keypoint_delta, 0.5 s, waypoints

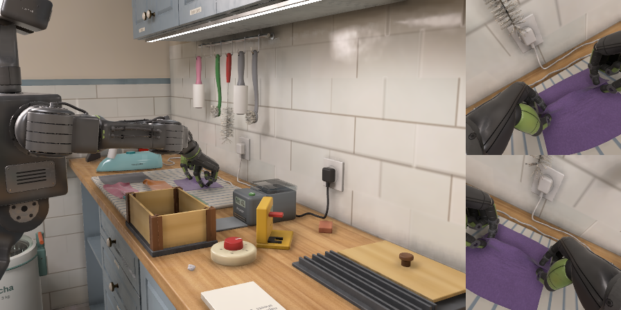R -102 380 1584, -10 97 23, 92 0 39, 0, tips 16 36 121, 17 57 122, 7 44 68, -10 40 60, -21 40 55. L -156 379 1713, 9 97 -22, -92 -1 -39, 1, tips 17 -35 122, 17 -57 123, 6 -44 69, -9 -40 60, -21 -40 55. Base. Camera 406, 0 17 99, 100 1 0

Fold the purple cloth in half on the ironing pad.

R501503501495501495505501500t499496503i499504502m500500500r499501499l500500500 L500505500494501498505501502t499504502i499496502m500500499r500500499l501500500 B500500500
